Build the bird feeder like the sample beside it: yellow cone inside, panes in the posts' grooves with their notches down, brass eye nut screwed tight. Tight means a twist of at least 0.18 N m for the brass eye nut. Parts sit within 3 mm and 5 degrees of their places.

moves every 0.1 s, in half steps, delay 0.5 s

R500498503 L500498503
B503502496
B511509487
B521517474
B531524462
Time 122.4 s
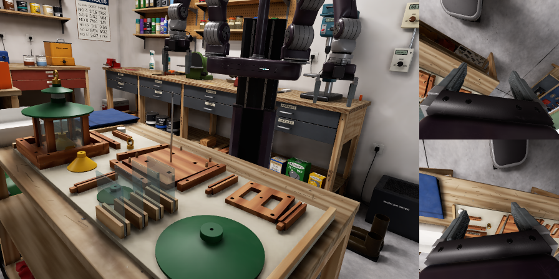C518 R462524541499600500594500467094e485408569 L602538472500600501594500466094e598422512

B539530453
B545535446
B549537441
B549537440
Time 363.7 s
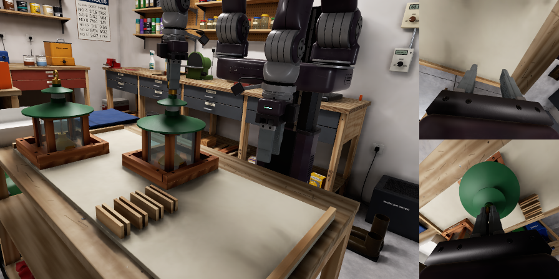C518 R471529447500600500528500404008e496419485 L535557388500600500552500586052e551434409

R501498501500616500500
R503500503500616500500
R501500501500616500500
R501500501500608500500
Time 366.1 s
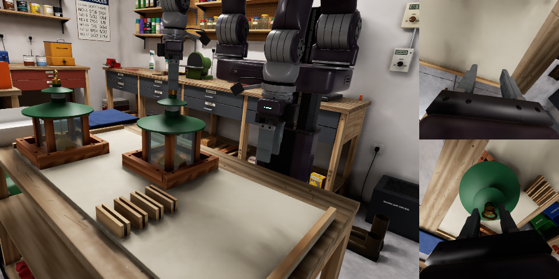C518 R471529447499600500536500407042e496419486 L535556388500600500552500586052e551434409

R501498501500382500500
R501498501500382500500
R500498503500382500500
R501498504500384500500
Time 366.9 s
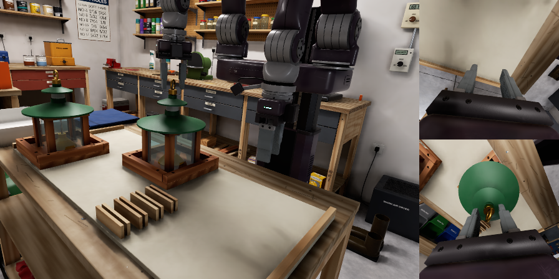C518 R471529447500600500584501554042e496419486 L535556388500600500552500586052e551434409

R501498501499382499500
R501498501499398499467
R500498503499482501500
R500498503499570501500
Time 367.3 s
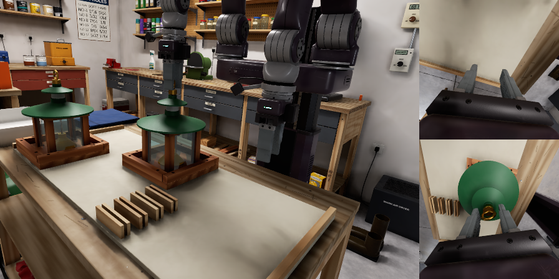C518 R471529447500600500511500599042e496419485 L535556388500600500552500586052e551434409

R501500504500610500500
R501500504500618500500
R501498504500618500500
R501498504501618499500
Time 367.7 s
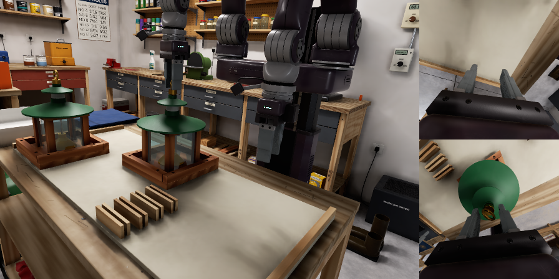C518 R471529447500600500441500580021e496419485 L535556388500600500552500586052e551434409

R501498501501618499500
R501498501500618500500
R501500504500618500500
R501500504500618500500
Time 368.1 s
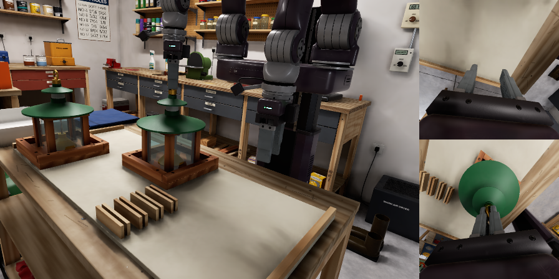C518 R471529447499600499517501599009e496418486 L535557388500600500552500586052e551434409

R503498503500618500500
R503498503500618500500
R501498501500618500500
R501498501500618500500
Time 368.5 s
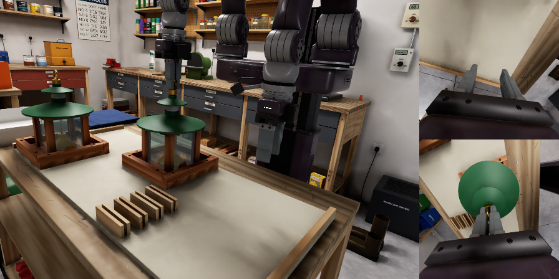C518 R471529447500600499587501549009e496418485 L535557388500600500552500586052e551434409

R500498500500618500500
R500498500500618500500
R500498503500616500500
R500498503500618500500
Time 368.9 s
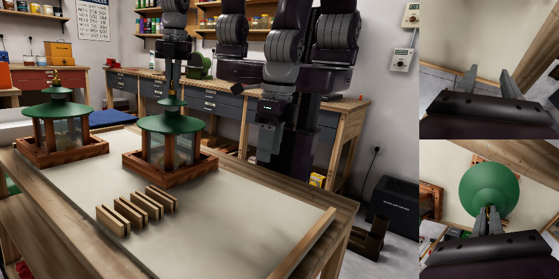C518 R471529447499600499593500463009e496418485 L535556388500600500552500586052e551434409

R500498503500618500500
R500498503500618500500
R501498504500618500500
R501498504499618501500
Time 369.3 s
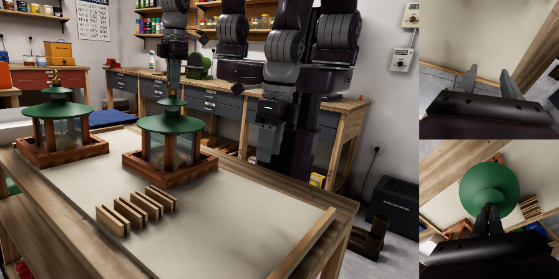C518 R472529447499600500529500404009e496418485 L535556388500600500552500586052e551434409

R501498504499618501500
R503498503500618500500
R503498503500618500500
R501500501500610500500
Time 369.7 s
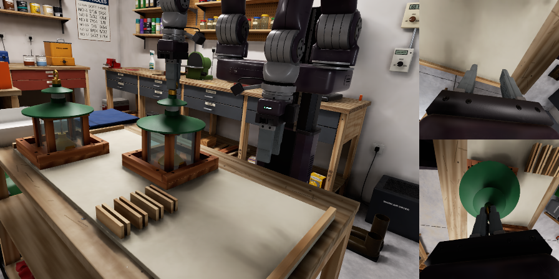C518 R471529447500600500444500417009e496418485 L535557388500600500552500586052e551434409

R501500501500568500500
R501498501500524500500
hold
hold
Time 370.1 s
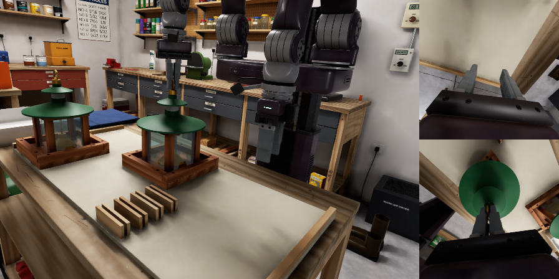C518 R471529447500600499402500481009e496418485 L535556388500600500552500586052e551434409

R501498501500450500533
R501498501500400500500
R501498501500384500500
R501498501499382501500
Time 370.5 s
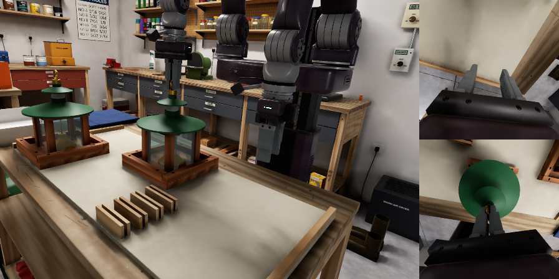C518 R471529447500600499406500533009e496418485 L535556388500600500552500586052e551434409

R501498501500382500500
R500498503500382500500
R500500503499382499500
R501500501500382500500
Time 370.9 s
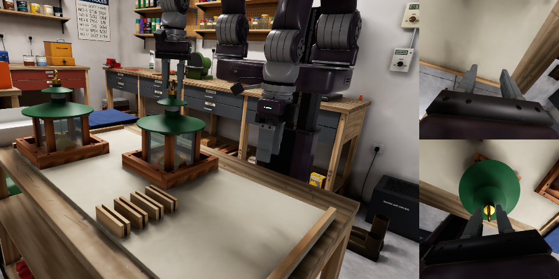C518 R471529447500600500401500486042e496418485 L535556388500600500552500586052e551434409

R501498501500384500500
R501498501500382500500
R501498501500382500500
R503498503500382500500
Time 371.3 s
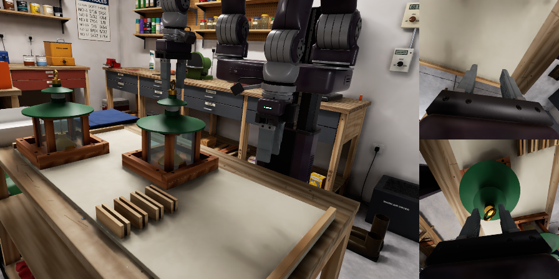C518 R471529447499600500440499420042e496418485 L535556388500600500552500586052e551434409

R503498503500382500500
R500500503500382500500
R500500503500382500500
R501498501500382500500
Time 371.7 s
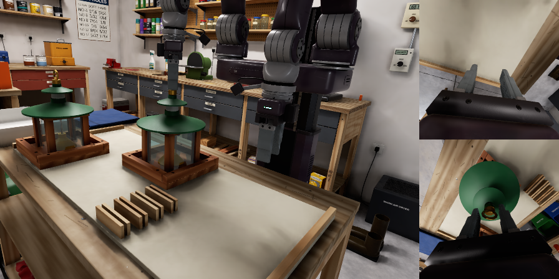C518 R471529447499600499535500406042e496418485 L535556388500600500552500586052e551434409

R501498501500382500500
R501498501500382500500
R501498501500382500500
R501498501500382500500
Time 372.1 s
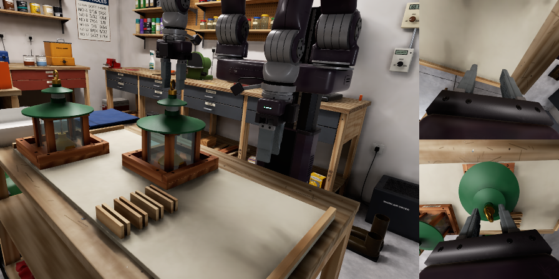C518 R471529447500600499595500468042e496418485 L535556388500600500552500586052e551434409

R500500503500382500500
R500500503499384501500
R501498501499384501500
R503498503500382500500
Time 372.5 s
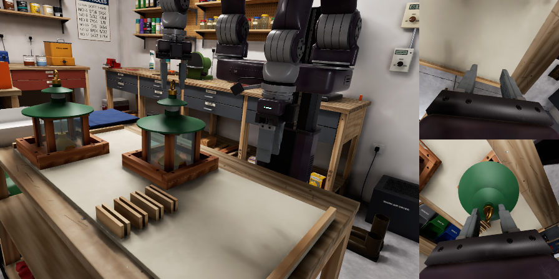C518 R471529447500600500584500554042e496418485 L535556388500600500552500586052e551434409

R503498503500382500500
R501498501500398500467
R501498501500482500500
R501498501500570500500
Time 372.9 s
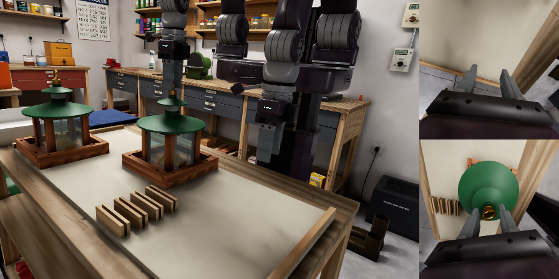C518 R471529447499600499511501599042e496418485 L535556388500600500552500586052e551434409

R500500503500612500500
R500500503500618500500
R500498503500618500500
R500498503500618500500
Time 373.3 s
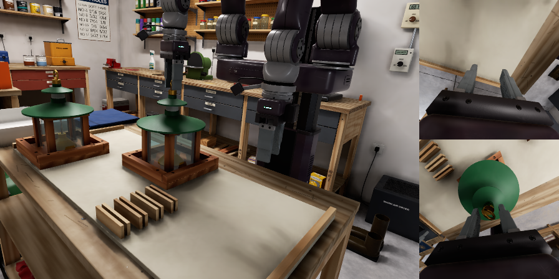C518 R471529447499600500441500581035e496418485 L535556388500600500552500586052e551434409

R501498504500618500500
R501498504500618500500
R501498504500618500500
R501500504500618500500
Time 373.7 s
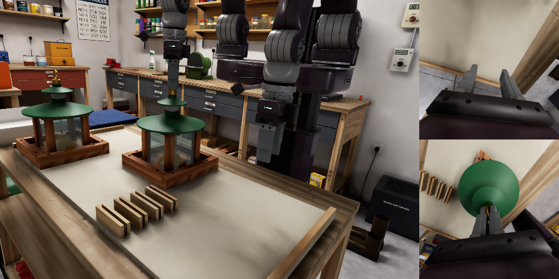C518 R472529447500600500516500599009e495418485 L535557388500600500552500586052e551434409

R501500501500618500500
R501498501501618499500
R501498501500618500500
R501498501500618500500
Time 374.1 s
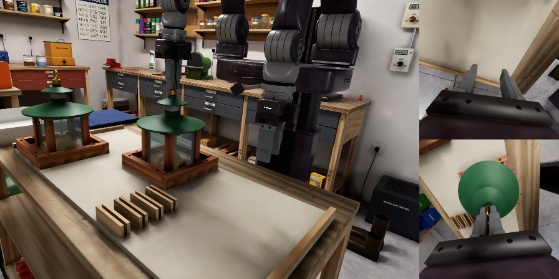C518 R471529447500600499587501549009e496418485 L535556388500600500552500586052e551434409

R501498501500618500500
R501498501500618500500
R500498503500618500500
R500498503500618500500
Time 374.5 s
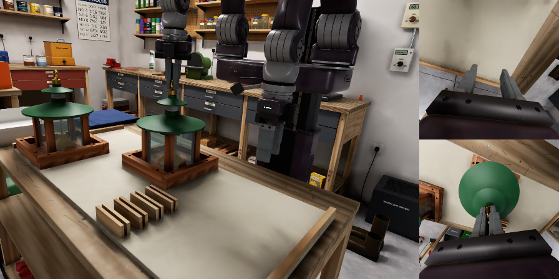C518 R471529447500600500593500463009e495418485 L535556388500600500552500586052e551434409

R500498503500618500500
R500498503499618501500
R500498503499618501500
R501498504500616500500
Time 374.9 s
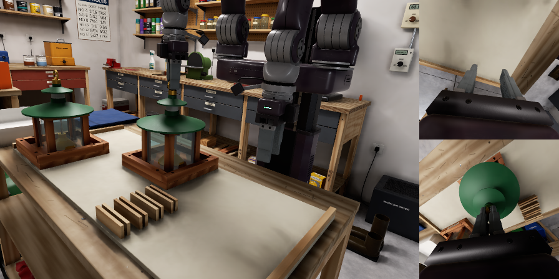C518 R472529447500600500529500404009e495418485 L535557388500600500552500586052e551434409

R501498504500618500500
R503500503500618500500
R503500503500618500500
R503498503500610500500
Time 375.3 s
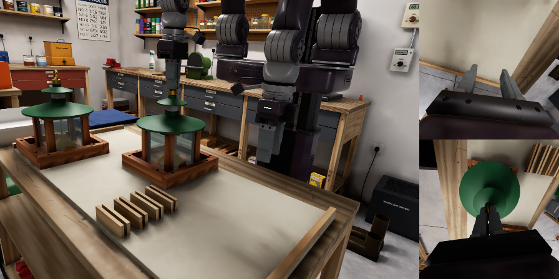C518 R471529447499600499444499417009e495418485 L535557388500600500552500586052e551434409

R503498503500568500500
R501498501500524500500
hold
hold
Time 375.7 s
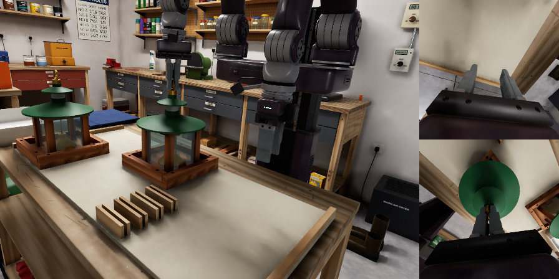C518 R471529447500600499402499480009e495418485 L535556388500600500552500586052e551434409

R501498501500450500533
R501498501500400500500
R501498501500384500500
R501498501500382500500
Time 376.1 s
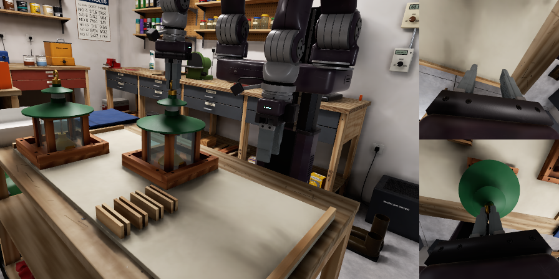C518 R471529447500600499406500533009e495418485 L535556388500600500552500586052e551434409

R501498501500382500500
R501500501499384499500
R501500501499382499500
R500498503500382500500
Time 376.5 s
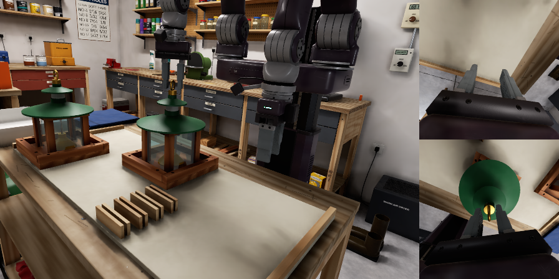C518 R471529447500600500401500486042e495418485 L535556388500600500552500586052e551434409

R500498503500382500500
R501498501500382500500
R501498501500382500500
R501498501500382500500
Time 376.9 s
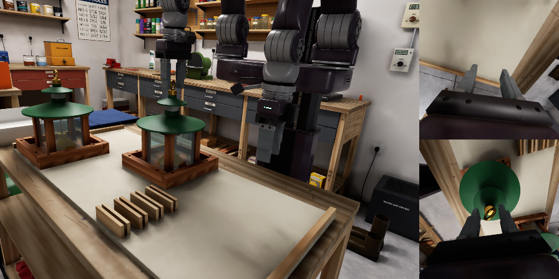C518 R471529447500600500449500414042e495418484 L535556388500600500552500586052e551434409

R501498501500382500500
R501500501500384500500
R501500501500384500500
R501498504500384500500
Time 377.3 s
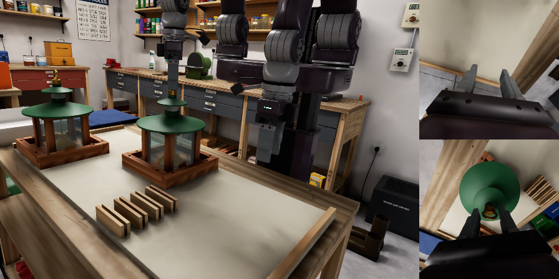C518 R471529447500600500535500406042e495418484 L535556388500600500552500586052e551434409

R501498504500382500500
R501498501500382500500
R501498501500382500500
R501498501500382500500
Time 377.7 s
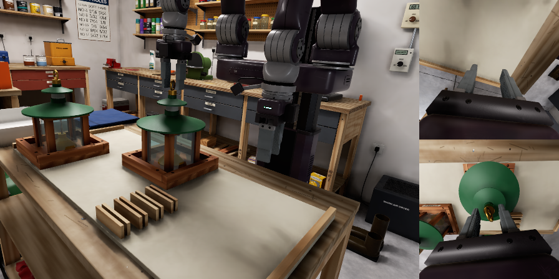C518 R471529447499600500595500468042e495418484 L535556388500600500552500586052e551434409

R501498501500382500500
R501498501500382500500
R500498503500384500500
R500500503500382500500
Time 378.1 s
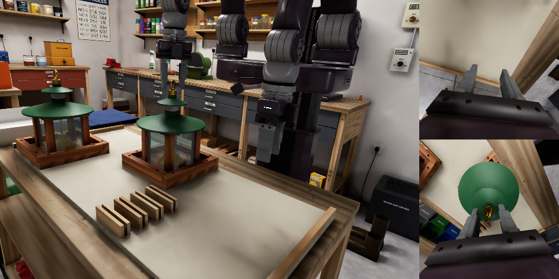C518 R471529447499600500584501554042e495418484 L535556388500600500552500586052e551434409

R501500501499382499500
R501498501499398499468
R501498501500482500500e503504506 Le499500499
R501498501500570500500
